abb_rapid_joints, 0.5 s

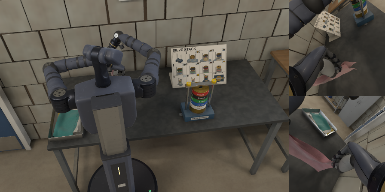R joints 84 24 -78 67 115 -79 -63, 583 -52 218, -1 3 -100, -22 97 3, 0, tips 17 29 124, 24 44 123, 6 45 124, -10 43 56, -22 42 51. L joints 86 17 -84 112 75 -59 21, 395 -117 218, 0 -2 -100, -23 97 -2, 0, tips 16 -29 123, 20 -44 123, 6 -42 123, -10 -43 56, -22 -42 51. Torso joints 662. Base. Camera -952 -15 1324, 71 -14 -69, -22 -98 -3
T_ROB_R: MoveAbsJ [84.3,24.3,-77.7,66.6,115.4,-78.7,-63.0], vmax, fine, tool0;
T_ROB_R: g_MoveTo 0.0;
T_ROB_R: Set_thumb [16.6,29.5,123.7];
T_ROB_R: Set_index [23.6,43.7,123.4];
T_ROB_R: Set_middle [6.0,44.9,124.2];
T_ROB_R: Set_ring [-10.2,43.4,55.7];
T_ROB_R: Set_little [-21.9,41.9,50.8];
T_ROB_L: MoveAbsJ [86.0,16.9,-84.5,112.0,75.4,-59.1,20.9], vmax, fine, tool0;
T_ROB_L: g_MoveTo 0.0;
T_ROB_L: Set_thumb [16.0,-29.0,123.1];
T_ROB_L: Set_index [20.3,-43.5,122.9];
T_ROB_L: Set_middle [6.3,-42.1,123.0];
T_ROB_L: Set_ring [-10.4,-43.4,55.6];
T_ROB_L: Set_little [-21.9,-41.9,51.1];
Set_torso [661.8];
Set_base [0.0,0.0,0.0];

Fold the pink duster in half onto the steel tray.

T_ROB_R: MoveAbsJ [84.3,24.4,-77.7,66.8,115.3,-78.7,-62.9], vmax, fine, tool0;
T_ROB_R: Set_thumb [17.0,49.9,117.4];
T_ROB_R: Set_index [19.9,36.3,119.9];
T_ROB_R: Set_middle [5.1,36.5,118.6];
T_ROB_R: Set_ring [-10.4,43.7,55.6];
T_ROB_R: Set_little [-21.5,41.9,50.8];
T_ROB_L: MoveAbsJ [86.0,16.9,-84.5,112.1,75.3,-59.1,21.0], vmax, fine, tool0;
T_ROB_L: Set_thumb [17.6,-47.6,117.2];
T_ROB_L: Set_index [19.6,-36.7,119.4];
T_ROB_L: Set_middle [4.3,-36.0,119.0];
T_ROB_L: Set_ring [-10.6,-43.7,55.3];
T_ROB_L: Set_little [-21.5,-41.8,51.2];
Set_base [-29.3,-4.2,16.8];
